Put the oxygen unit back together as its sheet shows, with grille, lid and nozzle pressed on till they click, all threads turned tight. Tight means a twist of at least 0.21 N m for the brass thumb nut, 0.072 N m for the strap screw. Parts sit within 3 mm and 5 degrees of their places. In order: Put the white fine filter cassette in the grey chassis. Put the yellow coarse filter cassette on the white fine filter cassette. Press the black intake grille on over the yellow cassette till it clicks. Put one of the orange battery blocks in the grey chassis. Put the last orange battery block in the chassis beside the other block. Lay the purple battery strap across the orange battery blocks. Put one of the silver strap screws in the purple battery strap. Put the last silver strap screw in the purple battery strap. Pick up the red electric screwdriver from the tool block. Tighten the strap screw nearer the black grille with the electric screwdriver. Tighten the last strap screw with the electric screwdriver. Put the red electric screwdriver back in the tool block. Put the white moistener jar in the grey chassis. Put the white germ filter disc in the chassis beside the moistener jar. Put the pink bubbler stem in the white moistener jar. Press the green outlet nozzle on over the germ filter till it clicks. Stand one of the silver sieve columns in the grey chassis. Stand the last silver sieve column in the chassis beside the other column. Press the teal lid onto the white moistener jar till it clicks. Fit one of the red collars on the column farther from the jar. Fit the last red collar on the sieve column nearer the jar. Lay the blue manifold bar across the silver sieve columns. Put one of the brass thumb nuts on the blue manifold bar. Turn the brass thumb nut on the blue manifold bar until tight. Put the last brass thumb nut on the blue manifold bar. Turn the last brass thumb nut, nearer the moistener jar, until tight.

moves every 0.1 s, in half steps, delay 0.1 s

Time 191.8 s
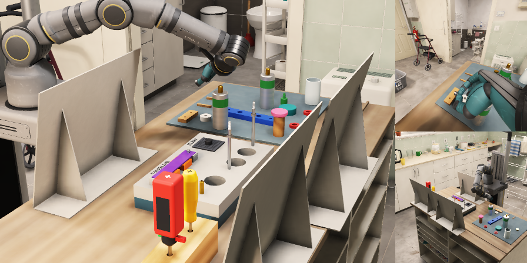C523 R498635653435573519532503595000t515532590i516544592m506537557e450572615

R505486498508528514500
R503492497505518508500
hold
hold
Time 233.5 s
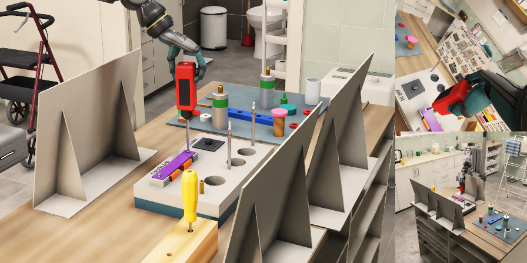C523 R494605577500600500598499481036t513515604i520563605m506563605e392546560

R499506497
hold
Rt504534488
hold
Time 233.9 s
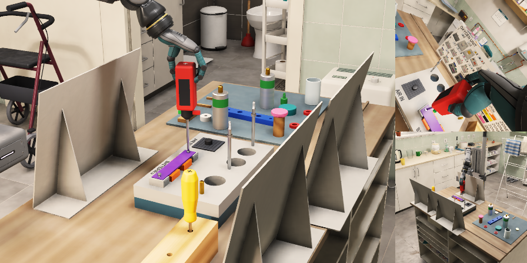C523 R494605577500600500598499481036t513515604i520563605m506563605e392546560

hold
hold
hold
hold
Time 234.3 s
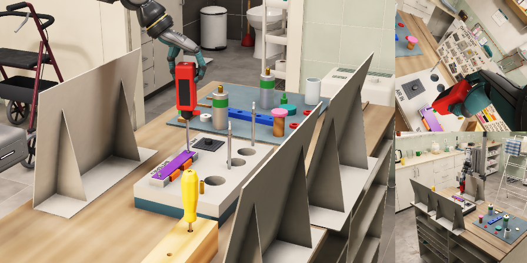C523 R494605577500600500598499481036t513515604i520563605m506563605e392546560

R501506498
hold
hold
R499506497
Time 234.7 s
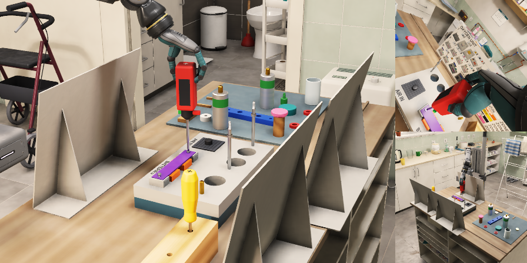C523 R494605577500600500598499481036t513515604i520563605m506563605e392546560

hold
hold
hold
hold
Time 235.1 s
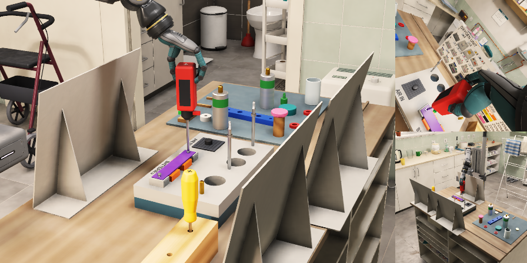C523 R494605577500600500598500481036t512515604i521563605m506563605e392546560

hold
Rt507533488
hold
hold
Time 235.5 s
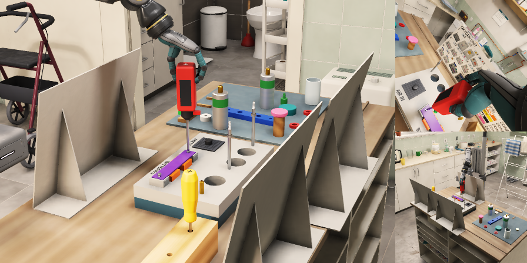C523 R494605577500600500598499482036t510515604i521563605m506564605e392546560

R500498496
R500492496t510534488m498482494
R500484496
R500478496
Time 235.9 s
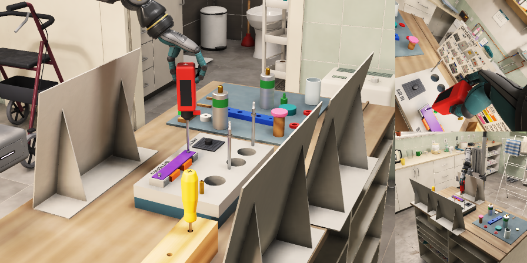C523 R494605577500600500598500482036t510515604i521562605m506564605e392546560

R499478497
hold
hold
Rt504534489
R496480499
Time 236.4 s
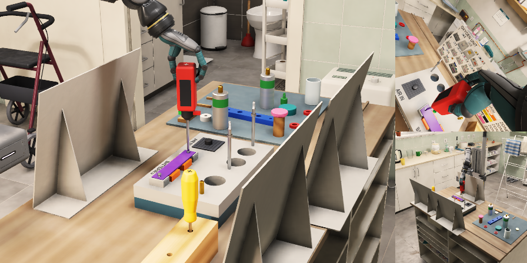C523 R494605577500600500598500482036t512515604i521563606m506564606e392546560

hold
R492484493
R495472485499498502500
R483466459499494502500
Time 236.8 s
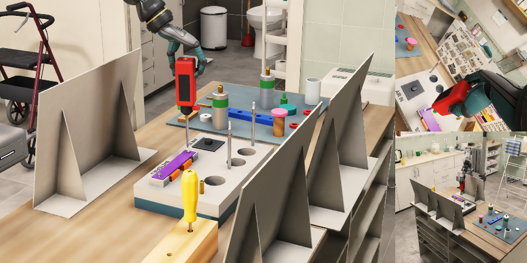C523 R494602577500600500598500481036t511515605i520563606m505563605e391546560

R466476422501490503500
R452488391
R441488374
R440486376499502502500
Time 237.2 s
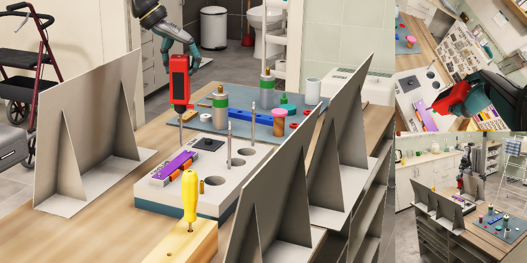C523 R490598567499600500599501485036t511515605i520563606m505563605e387541554

R444484389499508502500
R458496415499510502500
R473510447
R489520474
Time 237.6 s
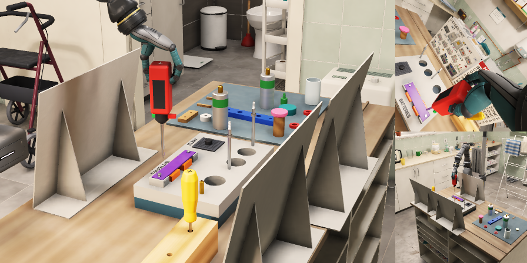C523 R481596549499600500598501483036t511515605i520563606m505563605e378536548

R495520490
R499514497
hold
hold
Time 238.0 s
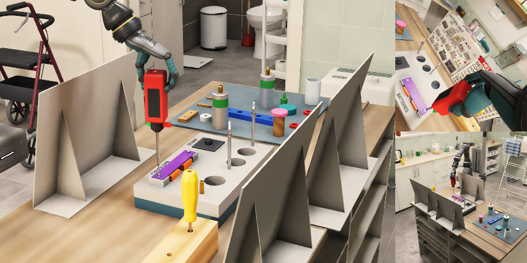C523 R479600546499600500598501481036t511515605i520563606m505563605e377536548

R499498497
Rt503534488
hold
hold
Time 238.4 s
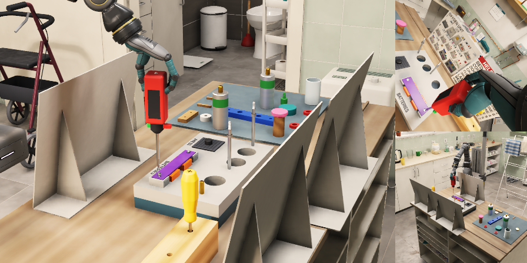C523 R479600546499600500598501481036t511515604i520563606m505563605e377536548

hold
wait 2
R500502500
R501508503
R501512503
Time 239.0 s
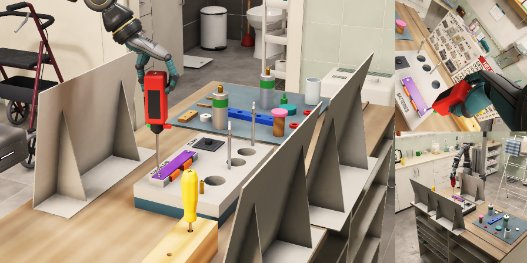C523 R479601546499600500598501481036t511515604i520563606m505564605e377536548

R500514500
hold
R499504497
hold
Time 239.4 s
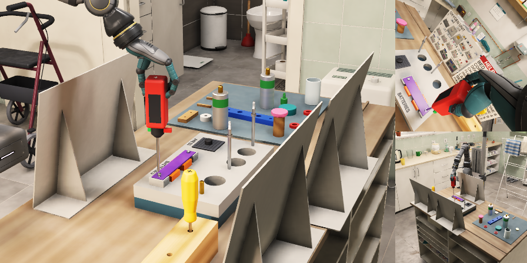C523 R480603546499600500598501481036t511515604i520563606m505564605e378536548

hold
hold
hold
R501496498
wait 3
R499498497
hold
hold
R499496497
hold
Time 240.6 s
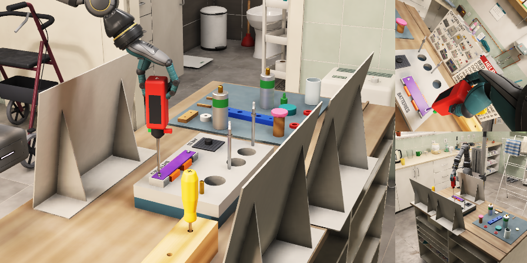C523 R480603546499600500598501481036t511515604i520563606m505564605e378536548

R499496497
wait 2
R499500497
R499504497
R499506497
R499506497
hold
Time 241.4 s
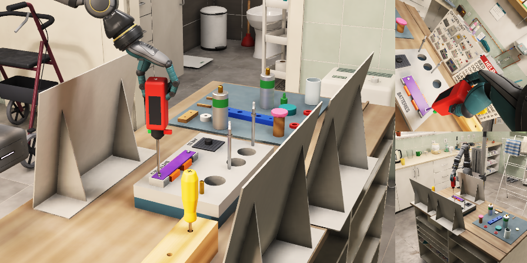C523 R480604546499600500598501481036t511515604i520563606m505564605e378536548

R498502499
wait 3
R501506498
R501508498
hold
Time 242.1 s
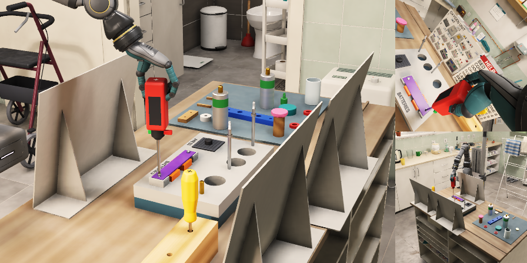C523 R480604546499600500598501481036t510515604i520563606m505564605e378536548

R499508497
hold
hold
hold
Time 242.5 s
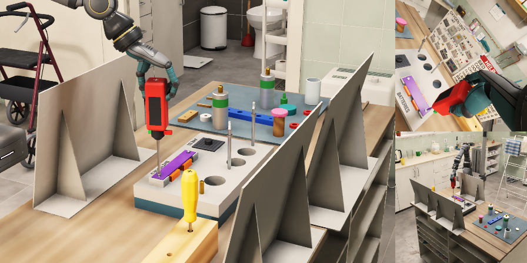C523 R480604546499600500598501481036t510515604i520562606m505564605e378536548

R501508498
hold
hold
hold
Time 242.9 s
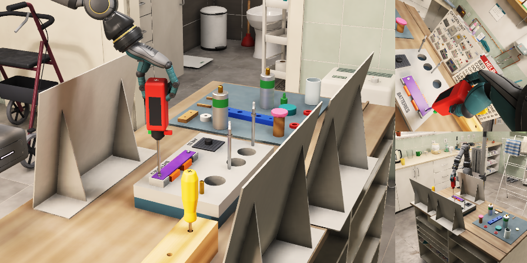C523 R480604546499600500598501481036t510515604i520562606m505564605e378536548

R499508497
Rt506533488
hold
hold
